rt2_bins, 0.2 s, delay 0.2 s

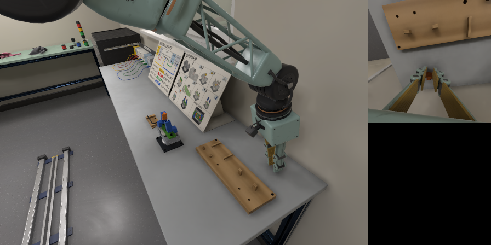R 1146 -96 33, 23 -7 -97, 28 96 0, 21. Base. Camera 695 -369 557, 32 75 -58, 89 -44 -8

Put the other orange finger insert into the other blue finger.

0 128 128 134 128 128 128 236 128 128 128
